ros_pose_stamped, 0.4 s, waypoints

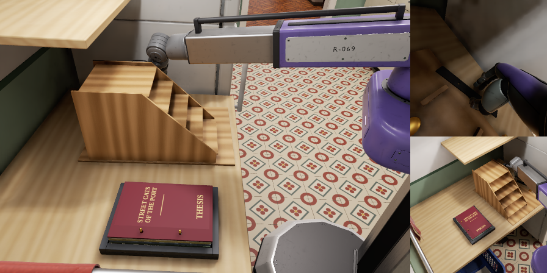R 804 2 32, -5 12 -99, 65 -75 -12, 26, tips 15 27 122, 24 68 123, 6 68 123, -9 32 78, -18 33 70. Base. Camera 288 774 576, 29 -73 -62, -92 -40 4
pose: {position: {x: 0.8037, y: 0.0023, z: 0.0319}, orientation: {x: -0.935, y: -0.349, z: 0.004, w: 0.064}}
gripper: {position: 0.0260}
thumb: {thumb_x: 0.0152, thumb_y: 0.0269, thumb_z: 0.1221}
index: {index_x: 0.0238, index_y: 0.0676, index_z: 0.1231}
middle: {middle_x: 0.0062, middle_y: 0.0682, middle_z: 0.1227}
ring: {ring_x: -0.0086, ring_y: 0.0316, ring_z: 0.0785}
little: {little_x: -0.0184, little_y: 0.0327, little_z: 0.0704}
base: {forward: 0.0000, left: 0.0000, turn_left: 0.000}

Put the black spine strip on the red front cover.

pose: {position: {x: 0.8035, y: 0.0026, z: 0.0196}, orientation: {x: -0.935, y: -0.349, z: 0.005, w: 0.064}}
thumb: {thumb_x: 0.0154, thumb_y: 0.0268, thumb_z: 0.1221}
index: {index_x: 0.0237, index_y: 0.0677, index_z: 0.1231}
middle: {middle_x: 0.0061, middle_y: 0.0680, middle_z: 0.1233}
ring: {ring_x: -0.0086, ring_y: 0.0315, ring_z: 0.0781}
little: {little_x: -0.0182, little_y: 0.0329, little_z: 0.0710}
